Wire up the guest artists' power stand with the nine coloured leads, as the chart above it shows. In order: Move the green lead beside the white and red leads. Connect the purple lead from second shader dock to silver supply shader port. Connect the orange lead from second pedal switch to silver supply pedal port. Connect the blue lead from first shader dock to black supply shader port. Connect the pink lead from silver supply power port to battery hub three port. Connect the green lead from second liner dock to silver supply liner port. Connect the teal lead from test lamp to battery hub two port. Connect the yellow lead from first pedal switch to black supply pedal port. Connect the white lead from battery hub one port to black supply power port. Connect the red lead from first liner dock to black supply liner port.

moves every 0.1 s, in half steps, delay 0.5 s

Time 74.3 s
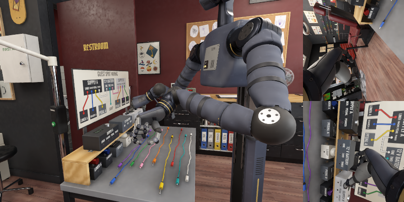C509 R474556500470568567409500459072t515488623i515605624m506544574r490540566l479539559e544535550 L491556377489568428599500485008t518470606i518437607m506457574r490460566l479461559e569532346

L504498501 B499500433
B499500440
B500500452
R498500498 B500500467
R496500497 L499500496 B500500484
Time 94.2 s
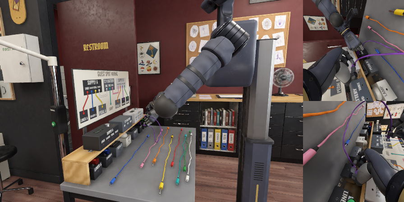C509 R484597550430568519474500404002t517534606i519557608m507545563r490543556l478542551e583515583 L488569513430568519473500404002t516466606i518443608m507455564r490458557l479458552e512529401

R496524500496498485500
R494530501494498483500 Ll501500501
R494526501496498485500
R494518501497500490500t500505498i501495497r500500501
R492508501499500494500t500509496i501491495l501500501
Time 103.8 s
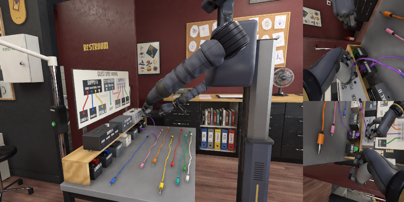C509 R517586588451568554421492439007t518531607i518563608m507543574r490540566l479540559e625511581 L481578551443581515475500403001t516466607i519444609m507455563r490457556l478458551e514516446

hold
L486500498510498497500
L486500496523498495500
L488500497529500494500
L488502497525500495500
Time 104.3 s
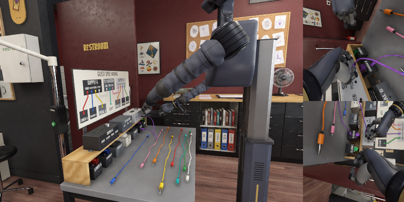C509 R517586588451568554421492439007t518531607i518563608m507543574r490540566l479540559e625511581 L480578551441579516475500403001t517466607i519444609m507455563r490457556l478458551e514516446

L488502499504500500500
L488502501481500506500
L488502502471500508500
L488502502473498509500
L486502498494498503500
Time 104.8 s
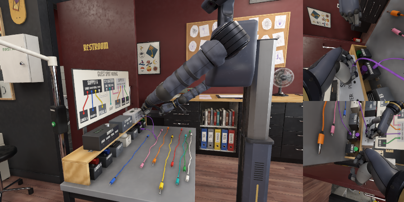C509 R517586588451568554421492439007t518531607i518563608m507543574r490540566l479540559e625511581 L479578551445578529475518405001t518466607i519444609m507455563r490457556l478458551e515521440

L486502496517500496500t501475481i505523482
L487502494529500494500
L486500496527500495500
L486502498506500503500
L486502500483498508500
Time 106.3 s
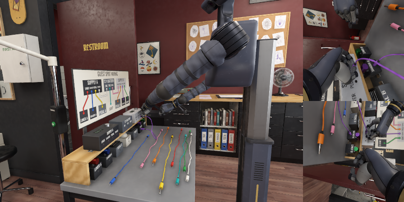C509 R517586588451568554421492439007t518531607i518563608m507543574r490540566l479540559e625511582 L478578552439575526476513404001t518466607i519444608m507455563r490457556l478458551e515521442

R500500496500504498500t500498500i500501500 L492500499t500480487i504518488e496496500
R503500492500510498500 L496500500t499493496i501507496e496496498
R506500487500514500500 L498500500t500501500i500499500e496494498
R510500481500518500500 L500498498t500502500i500498500e494496497
R513500479500520500500 L502494496t501504500i500496500e495498493
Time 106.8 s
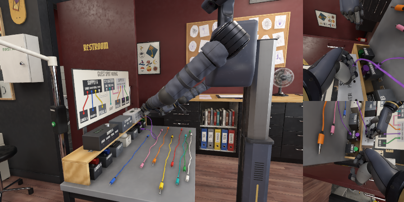C509 R517586588451568554421492439007t518531607i518563608m507543574r490540566l479540559e625511582 L478578552440573532475521405001t518466607i519444608m507455563r490457556l478458551e517525439

R513498479500520500500 L507490495t500501500i500499500e495502489
R513498477500520500500e501510494 L516482486500496500500t500504500i499494500m500501503r500501502l500500501e495508477
R511498477500520500500 L525476475500490500500t500502500m500501506r500500504l501503503e496514465
R511498479500520500500 L539474461498480500500t500502499m500500506r500501503l501502505e503524458
R513498479500520500500 L547478445496470500500t500500499m499500506r500502506l501501503e507528457
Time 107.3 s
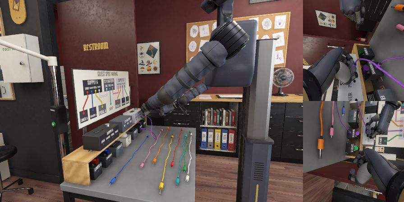C509 R519586585459568561414493450009t518530607i518564608m507543574r490540566l479540559e626511581 L478577551439573532476521405005t517468607i519442608m507455563r490457556l478458551e516524439

R513500479502520500500 L548482435496464501500m499500505l501500502e513530459
R511502479502520500500 L543488431496462501500t500499500r500499503l500500502e523532465
R509504479500520500500 L529502425496462501500m500500502r500500502l500500502e530536467
R509506479500520500500 L516514421494462499500r500500502l500500502
R507508479500520500500 L508522418494462499500
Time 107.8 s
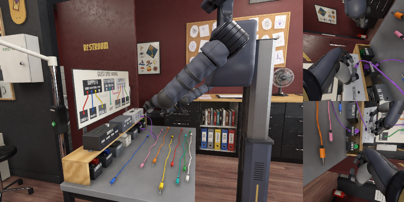C509 R523586579472568567405492468009t518530607i518564608m507543574r490540566l479540559e627515578 L487571541435574520492519402010t517471606i518436608m506456571r490459562l478461555e516529429

R507510479500520500500 L508524418494462501500r500501501l500500502
R506510481500520500500 L506524418494462501500
R508508481500520500500 L506524418494462501500l501500501e530524473
R508508481500520498500 L506524416494462501500e528520473
R506510481500520498500 L506524418494462499500e529518475
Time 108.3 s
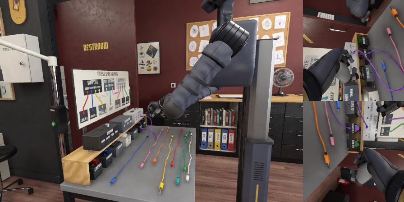C509 R526588574485568572401492486009t518530607i518564608m507543574r490540566l479540559e627524571 L493573520433574494525516405009t517470606i518436608m506457574r490459565l478461558e523538420

R504512482500520500500 L504524418494462499500e529518475
R504514486500520500500 L504526418494462501500e527516477
R501518492500520500500 L506526418494462501500
R499522494502520500500 L508524418494462499500
R497524496502518500500 L508526418494462499500e539516477
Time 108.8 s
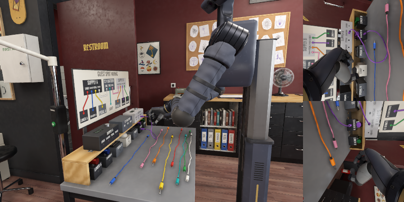C509 R529590570498568573400493503009t518530607i518564608m507543574r490540566l479540559e626533561 L495578499438573472553513416009t517470606i518436608m506457574r490460566l479461559e531544412

R496524498500516500500 L506526418494462501500
R498522498500510500500 L508526418494464501500
R499520496500506500500 L508524418494464499500
R500520498 L506524418494464499500
R500518498 L506526418496464501500
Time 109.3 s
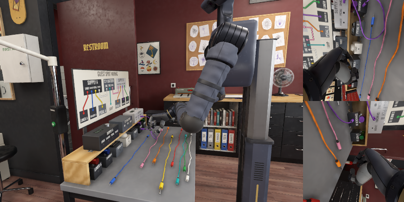C509 R529596567512568572403493522009t518530607i518564608m507543574r490540566l479540559e622541551 L497586474454571447581509442009t517470606i518436608m506457574r490460566l479461559e540548405

R500512498 L504532422496470501500
R500506498 L499538429496476500500e531506476
L495540445498486500500e529506479
L495536461
L495524477
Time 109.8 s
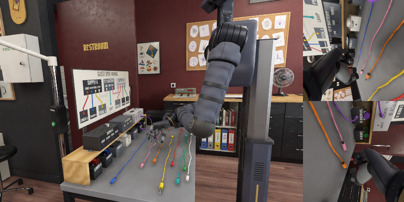C509 R529601567515568572404493526009t518530607i518564608m507543574r490540566l479540559e620544547 L500593451474569433595508471009t517470606i518436608m506457574r490460566l479461559e547550398

L497512492
L498504498
hold
hold
R500500500
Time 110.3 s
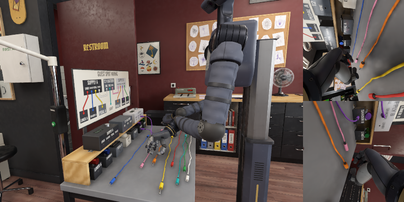C509 R529601566515568572404493526009t518530607i518564608m507543574r490540566l479540559e619544547 L499601440480568430597507479009t517470606i518436608m506457574r490460566l479461559e552551392

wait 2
R500510498500498500500 L502510502
R499522496500496500500 L504522502
R499530496 L503530504500502500500
R500532498500498500500 L501532504
R500526498 L502526500
R500518498 L500518500
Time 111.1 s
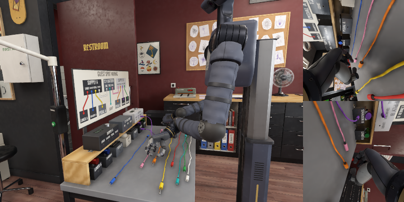C509 R529601566514568572404493526009t518530607i518564608m507543574r490540566l479540559e619544547 L499601440479568430597507479009t517470606i518436608m506457574r490460566l479461559e552551393

R500510498 L500510500
R500506500t501500500i500500499
Lt502501501
Rt502504501i501495500 Lt502497501i500505500
Lt502496501i501506500
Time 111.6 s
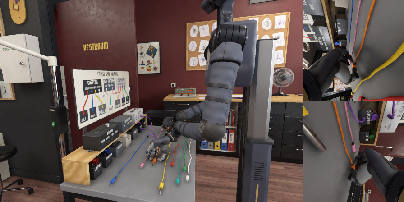C509 R529609566513568572403493524009t517530606i518564608m507543574r490540566l479540559e618545545 L499609441479568430597507478009t516470606i518436608m506457574r490460566l479461559e553551395

Ri500495500
Rt501503500i500496500 Lt502497500i501506499
Rt501499500i500499500
Rt503507496i502491495m500501499r500501498l500500499 Lt501501500i500502499
Rt504515491i504484489m500500497r500500497l500500497 Lt502494496i502509495m500500499r500499499l500500499
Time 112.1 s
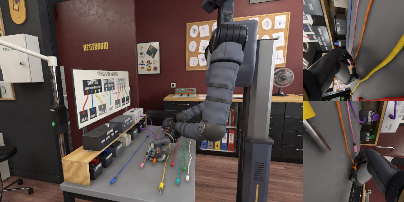C509 R529609566513568572403493524005t516532606i518561608m507543574r490540566l479540559e618545545 L499609441479568430597508478006t516468606i518438609m506457574r490460566l479461559e553551395

Rt504520488i505481486m500500497r500500497 Lt503485491i503517489m500500497r500500497l500500497
Rt503518490i504482488m500500497r500500497l500500497 Lt504480488i505521486m500500497
Rt503519489i504481488m500500497r500500497 Lt503482489i503520487m500500497r500500497l501500497
Rt503518490i504481489m500500497r500500497l501501498 Lt503481489m500500497r500500497
Rt503517491i504482489m500500497r500500497l501501498 Lt503482490i504520488m500500497r500500497l501499498
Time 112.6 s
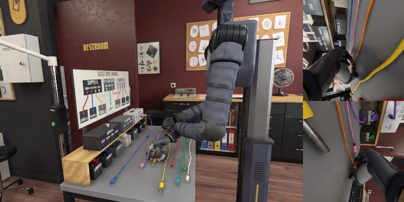C509 R529609566513568572403493524002t516534605i518559607m507543572r490540564l479540557e618546545 L499609441479568430597508478002t517465605i518440607m506457573r490460565l479461559e553551395

Rt503516491i503483489m500500497r500500497l500501498 Lt503483490i503519488m500500497r500500497l500500498
R502504500t503514492i503485491m500500497l500500498 L502504498t503484491i504518489m500500497r500500497l500500498
R502496498t503513493i503486491m500500497r499501498l500500498e501496508 L502498498t503485492i504517490m500500497l500500498
R505488495i502486492m500501498l500501498 L504488500t503486492m500500497r499499498l500499498
R501476488500494500500t501510494i502488493m500501498r500501499 L505474507498506500500t502488493i503515491m500499498
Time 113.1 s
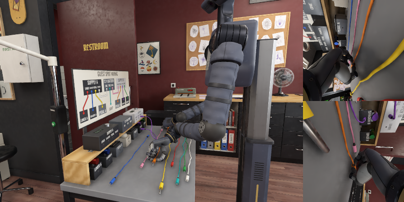C509 R529609566513568572403493524002t516534606i518559608m507543568r491540560l479540554e618546545 L499609441478568430597508478002t517465605i519440608m506456568r490460561l479460555e553551395

R497470477500486500500t500506497i501492496r500501499 L506464515500514500500t501492495i502510494m500499498r500499498l500499499
R490468467500474498500t500505498i501494497m500501499 L505462521500524500500t500495497i501507496r500499499l500499499
R485472460500466498500r500501499 L503464527500530500500i500506497m500499499
R483474456502464498500t500504498r500502499 L500466530500534500500t500495498r500498499e479490471
R483474456502462498500i501495497 L500464530500536500500e475488471
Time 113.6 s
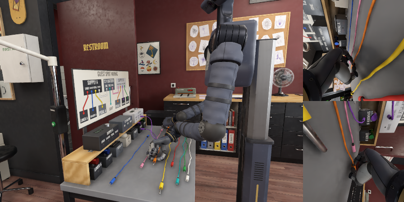C509 R529606565512568572403493523003t518534606i518558608m507544563r490541557l478542551e619545546 L500606441478568430597507476002t518466606i518441608m506456564r490460557l479460552e554551394

R483474456500462498500 L502464529500536500500e477486471
R483474456500462500500t500505498i501494497 L502466529500536500500
R481474455500462500500 L502466529500536500500
R481474455500462498500 L502466529500536500500
R481474457500462498500t500505497 L501464528502534500500
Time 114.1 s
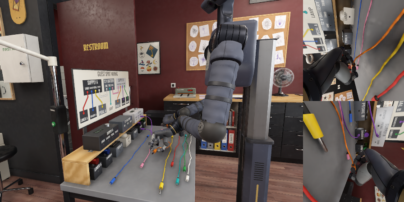C509 R524598553489567573401495490003t517534606i518558608m507545562r490543556l478542551e622540553 L500595450458568440585507448003t517466606i518441608m506455562r490457556l478459551e550549387

R483478456500462498500 L501464528502534500500
R484482454500462498500 L501466528502536500500
R482488453500462498500 L501464528500536500500
R482492453500462498500 L502466529500536500500
R484494452500462498500t500506497i502493496 L502466529502536500500t500495497e462474479
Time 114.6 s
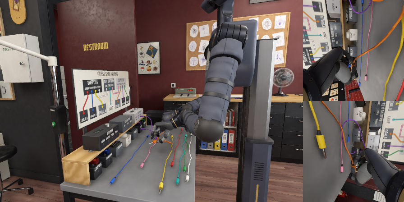C509 R518591541465567566410496456003t517534606i518558608m507545562r490543556l478542551e621535561 L500586458440568457564508423003t517466606i518441608m506455562r490457556l478459551e544545380

R484494452500462498500t500508496i502491495 L502466529502534500500
R482494451500462498500t500506497i501493496 L501464528500534500500
R480494453500462498500t500507496i501491495 L501466528500536498500
R479496457500462498500t500506497i501493496 L501466528500536498500
R471502470500462498500t501508496i502491495 L497468526500536500500t500493497i501508496
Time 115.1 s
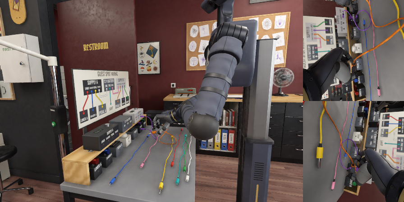C509 R513588529447567552428498430003t517534606i519558608m507545562r490543556l478542551e615531569 L500578466430568477538508408003t517466606i518441608m506455562r490457556l478459551e536540374

R464508485498464498500i502490494 L493474525502536500500t501492496i502509495
R455512503498470498500t501510495i502489494 L479486524502536500500t501491495i502510494
R450514512500476498500t501511494i502488493 L467496520500534498500t501489494i502511493
R446516515500484500500 L459502519500530498500t501488494i502512493
R446516513 L457506519500526500500
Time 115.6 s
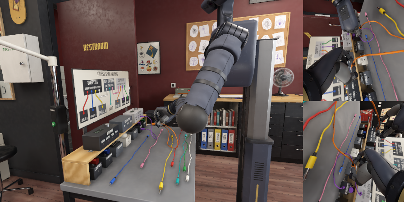C509 R507587516433567532457500410003t517534606i518558608m507545562r490543556l478542551e603527575 L500568474426568501506508401003t517466606i518441608m506455562r490457556l478459551e527532370

R448516512t500509495i502490494 L457506519502518500500
R450514512t500505497i501493496 L457504519
R452514512t501505498i501493497 L460506517500502498500t501490495i502511494e473482519
R454512510 L462506515t500494497i501507496
R463508507 L469504508500500500500t500496498i501506497
